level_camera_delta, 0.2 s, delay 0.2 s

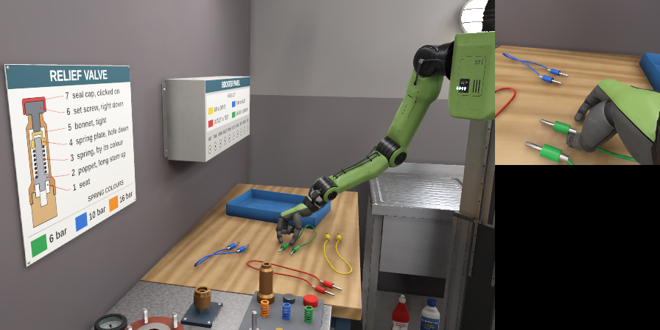R 140 577 1400, -18 89 -42, -87 5 49, 13, tips 15 27 124, 15 67 125, 6 44 74, -10 40 66. Base. Camera 599, 0 22 98, 100 -1 0

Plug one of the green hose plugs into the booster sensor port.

R500509498499500499501t500500500i500500500m500501500r500500501 B500500500
